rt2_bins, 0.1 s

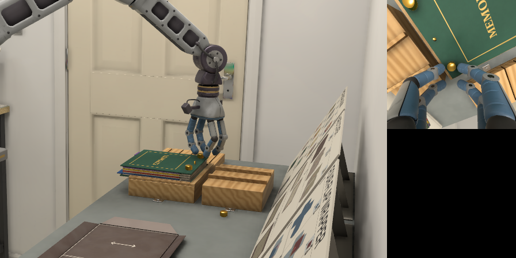R 636 -561 915, 0 0 -100, 48 87 0, 22, tips 18 -19 147, 18 19 146, -18 18 146, -18 -18 146. Camera -889 -939 1304, 94 26 -21, 27 -96 4

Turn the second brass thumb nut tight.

0 129 131 127 127 127 173 210 128 128 128 128 128 128 128 128 128 128 128 128
